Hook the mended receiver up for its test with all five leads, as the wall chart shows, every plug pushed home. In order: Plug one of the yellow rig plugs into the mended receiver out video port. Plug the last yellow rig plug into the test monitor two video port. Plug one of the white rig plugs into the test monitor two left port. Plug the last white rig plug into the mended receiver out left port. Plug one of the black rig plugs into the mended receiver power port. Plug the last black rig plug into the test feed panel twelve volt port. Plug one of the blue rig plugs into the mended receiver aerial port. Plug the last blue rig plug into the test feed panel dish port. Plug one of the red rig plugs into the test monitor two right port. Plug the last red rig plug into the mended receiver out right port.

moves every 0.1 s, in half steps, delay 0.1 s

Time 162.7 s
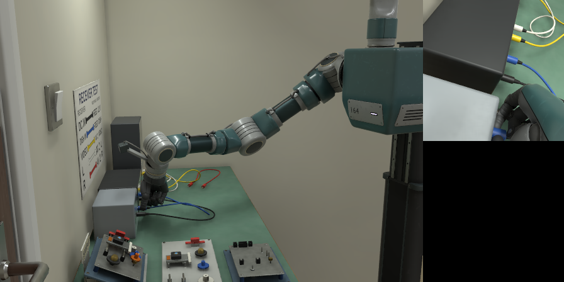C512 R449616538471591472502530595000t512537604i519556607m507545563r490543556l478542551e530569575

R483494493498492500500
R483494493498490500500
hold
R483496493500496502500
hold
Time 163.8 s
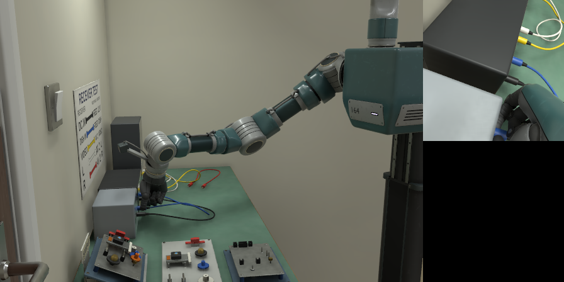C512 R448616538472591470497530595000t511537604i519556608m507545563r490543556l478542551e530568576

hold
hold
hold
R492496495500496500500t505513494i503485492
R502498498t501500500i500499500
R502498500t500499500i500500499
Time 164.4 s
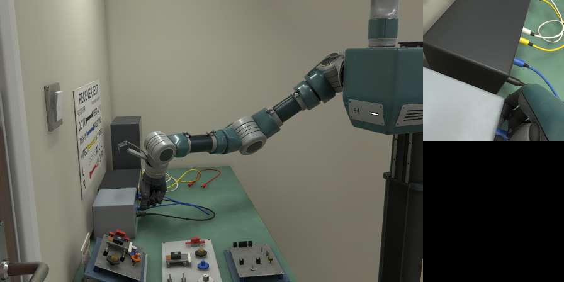C512 R448616538472591470496530595000t511537604i518557609m507545563r490543556l478542551e530569577

R502498500t500498499i500501499
R502492500t500498499i500500499
R506484502t500497500i500501500
R509474507t500496501i500502500
R515466513t500498500i500502499
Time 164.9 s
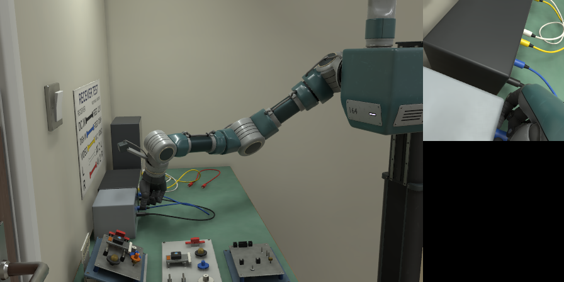C512 R448615538472591470495530595003t511534604i518559608m507545563r490543556l478542551e530569578

R522468532498492504500t503500501i500503500m500499504r500499502l500499501
R528472554494484505500t505500502i500502500m500499506r500498506l501498505
R536476581491476507500t505500502m500500507r500499504l500498504e537508619
R542470598489470509500t504499501m499500506r500497505l501498506
R549466612489464509500m499500505r500498504l500499504
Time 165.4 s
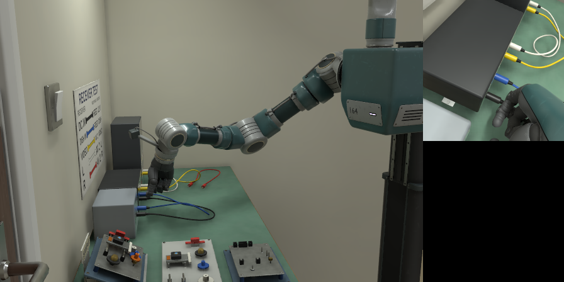C512 R454608548472589464485533593006t515532606i518562608m507544568r490541560l479540554e535571594

R552466621487460509500m500500504l501500504
R550468624487460507500m500500502r500500502l500500502
R548470626488460505500m500500501r500500502
R544474626490460501500m500500501l500500501e582398629
R540480624492462499500r500501501
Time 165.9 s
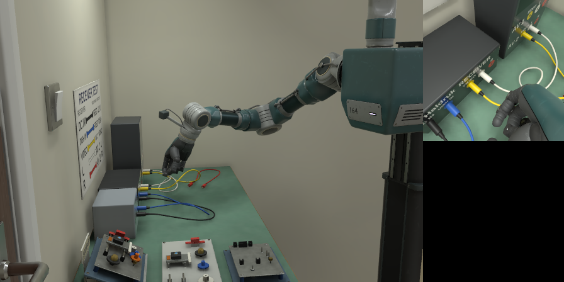C512 R468599581482582446451540577007t517532606i518563608m506544574r490539565l478539559e560556638

R531486607494468500500
R523492584496474498500e536390553
R518496570498478498500e525420532
R518500574500478500500e535486517
R526508596502470502500e559544511
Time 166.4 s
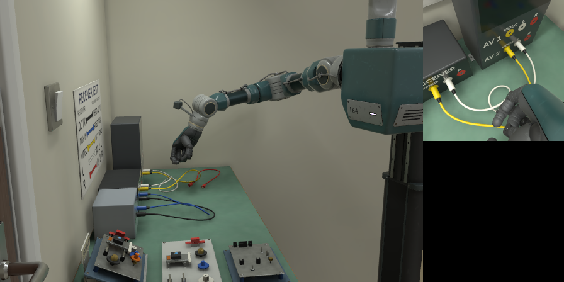C512 R474597604497580440434543561007t517532606i518563608m506544574r490540566l479539560e570535651

R533516617507462509500
R533524613513458519500
R529532589516460527500
R523540560517466536500
R517546539515472537500
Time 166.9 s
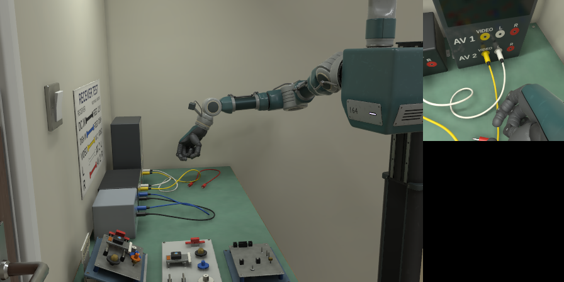C512 R481602628503584446415530542007t517532606i518563608m506544574r490540566l479539560e584547651

R514552527511476535500
R510554521510482529500
R507552513506488521500
R504540504503494512500
R504522498
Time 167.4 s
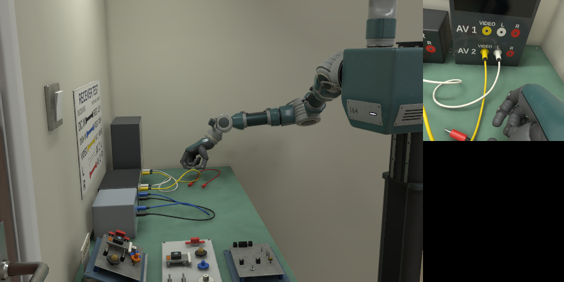C512 R483616637488588455404501527007t517532606i518563608m506544574r490540566l479539560e594562646

R502506498
hold
hold
R504510494t500499501i499501500
R507522489500502500500t500497501i499503500
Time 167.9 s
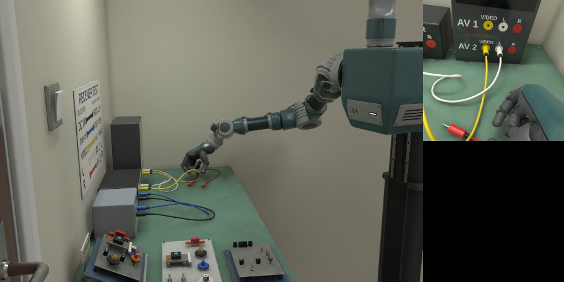C512 R483618636487588455404500527007t517531606i518563608m506544574r490540566l479539560e595563646

R507530489
R505528490
R502524494
R502518496
R502508498
